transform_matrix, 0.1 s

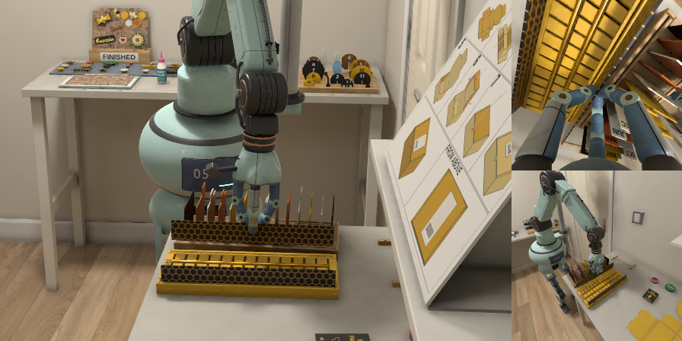R 515 30 81, -1 -6 -100, -98 21 0, 0, tips 0 -9 147, 5 5 146, -6 5 146. Base. Camera 1928 -191 689, -93 15 -33, 15 99 1
matrix: -0.212 -0.977 -0.009 0.515 -0.976 0.212 -0.057 0.030 0.058 -0.003 -0.998 0.081; gripper: 0.000; thumb: 0.000 -0.009 0.147; index: 0.005 0.005 0.146; middle: -0.006 0.005 0.146
base: 0.000 0.000 0.000

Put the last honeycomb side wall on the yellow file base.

matrix: -0.213 -0.977 -0.003 0.515 -0.975 0.213 -0.057 0.030 0.057 -0.009 -0.998 0.073; gripper: 0.010; thumb: 0.000 0.009 0.137; index: -0.014 -0.007 0.131; middle: 0.012 -0.007 0.132
